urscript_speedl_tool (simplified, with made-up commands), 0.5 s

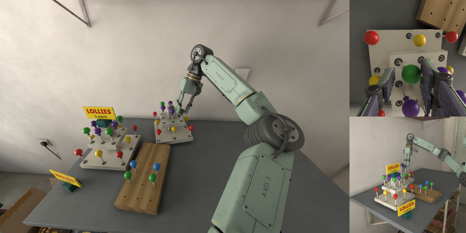R 39 284 505, -28 96 -6, -94 -29 -19, 34. Base. Camera 471, 0 54 84, 100 0 0

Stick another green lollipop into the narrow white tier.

speedl(in_tool([0.078, 0.070, -0.048, 0.00, 0.00, 0.00]), a=5)
rq_move(183)
set_base([0.000, 0.000, 0.000])
